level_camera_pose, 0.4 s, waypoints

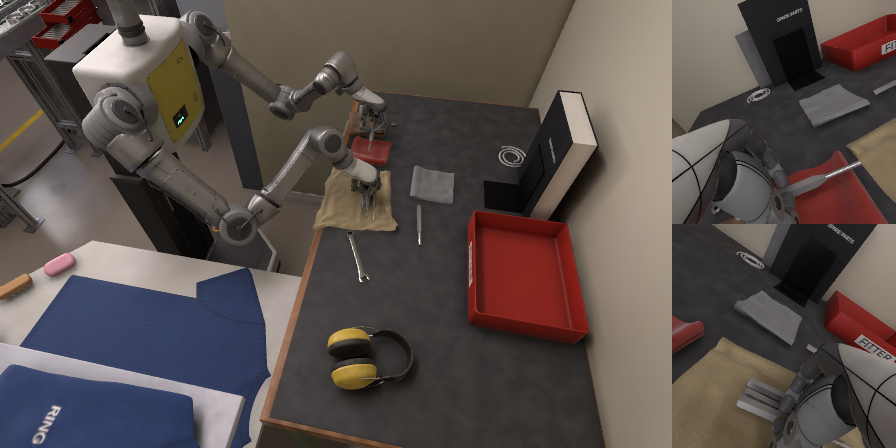R 82 883 827, 1 100 6, 97 0 -24, 0, tips 18 39 123, 19 61 124, 7 48 70, -11 46 61. L 115 828 1054, 1 97 -23, -99 4 11, 0, tips 18 -40 122, 19 -62 124, 7 -48 69, -11 -45 62. Base. Camera 1820, -1 78 62, 100 1 0
R520721457501600506597500476000t500500500i500500500m500500500r500500500 L529707514501597477401504511000t500500500i500500500m500500500r500500500 B500500500

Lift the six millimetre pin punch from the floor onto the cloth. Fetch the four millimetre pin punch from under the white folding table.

R520721457502600506597500477000t498506498i501495497 L529707513t498495498i501505498
